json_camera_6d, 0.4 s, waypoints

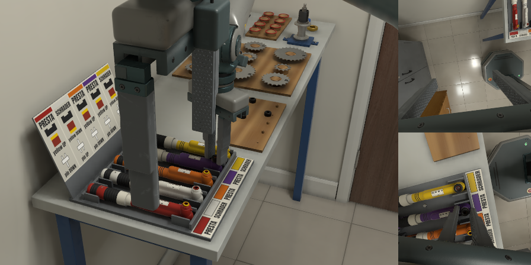R 36 49 1121, -1 85 53, 71 38 -60, 25. L -22 22 515, 0 85 53, 38 -49 79, 128. Base. Camera 1542, 1 -85 -53
{"right": {"position": [0.036, 0.049, 1.121], "rotation": [0.704, -0.370, 0.607, 0.711, 0.376, -0.595], "gripper": 0.025}, "left": {"position": [-0.022, 0.022, 0.515], "rotation": [-0.924, -0.205, 0.322, 0.382, -0.487, 0.785], "gripper": 0.128}, "base": [0.000, 0.000, 0.000]}

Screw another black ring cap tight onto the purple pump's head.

{"right": {"position": [0.037, 0.048, 1.122], "rotation": [-0.306, -0.505, 0.807, 0.952, -0.157, 0.263], "gripper": 0.025}, "left": {"position": [-0.021, 0.021, 0.515], "rotation": [-0.924, -0.206, 0.321, 0.382, -0.486, 0.786], "gripper": 0.128}, "base": [0.000, 0.000, 0.000]}
